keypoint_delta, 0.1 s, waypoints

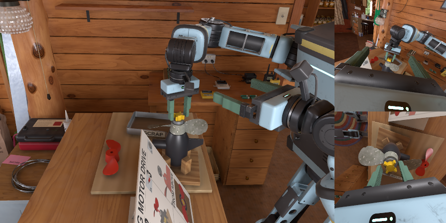R 48 419 719, 1 100 1, -89 1 -45, 46. L 160 230 501, -59 7 81, 81 -2 59, 110. Camera 658, 1 49 87, 100 -3 0

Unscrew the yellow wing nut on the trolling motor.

R500500500459500479541499520 L500499501500500499500501499
